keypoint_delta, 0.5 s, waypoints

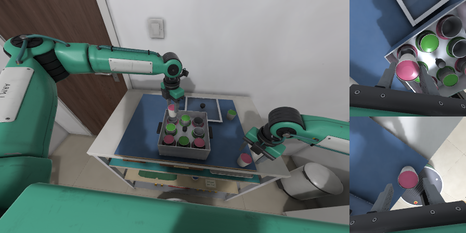R 314 468 212, 0 100 -1, 62 0 -79, 62. L -10 396 426, 1 100 0, 62 -1 -78, 48. Base. Camera 566, 0 74 67, 100 0 0

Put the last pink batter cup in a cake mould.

R500523500500499500502500502 L499544499497500505503500498 B500500500
